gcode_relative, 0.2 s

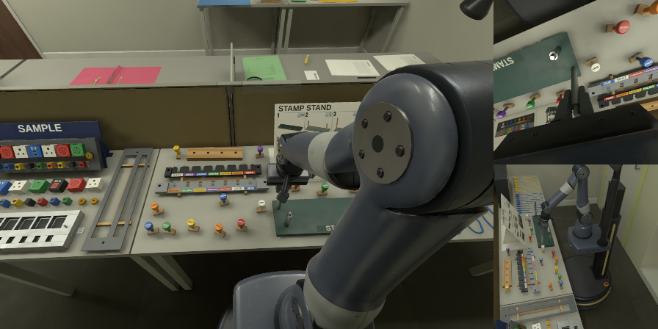R 395 20 145, 18 -1 -98, 4 100 0, 15. Head -3 50. Camera 18 150 717, 64 -3 -77, -5 -100 0

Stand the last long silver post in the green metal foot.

G91 G1 X-0.1 Y0.1 Z-2.2 A0.0 B0.0 C0.0 S0.1
